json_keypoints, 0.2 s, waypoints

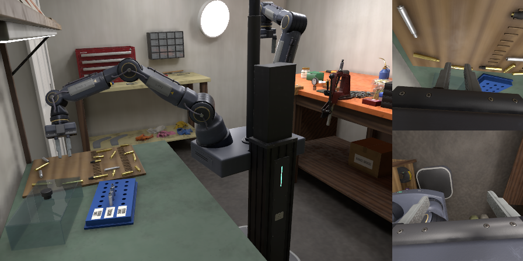R 302 -346 408, 0 0 -100, 0 -100 0, 110. L 175 762 95, -44 7 -90, -14 -99 0, 24. Base. Camera -1065 839 547, 84 -45 -31, -48 -87 -4
{"right": {"points": [302.6, -346.1, 528.0, 302.5, -281.1, 407.9, 302.5, -411.1, 408.0]}, "left": {"points": [227.2, 754.3, 202.7, 171.6, 740.4, 95.0, 177.9, 784.0, 95.1]}, "base": [0.0, 0.0, 0.000]}

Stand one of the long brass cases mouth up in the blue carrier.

{"right": {"points": [302.9, -346.1, 527.9, 302.7, -281.1, 407.9, 302.7, -411.1, 407.9]}, "left": {"points": [295.5, 765.9, 173.0, 217.2, 777.2, 80.2, 235.4, 817.4, 80.2]}}
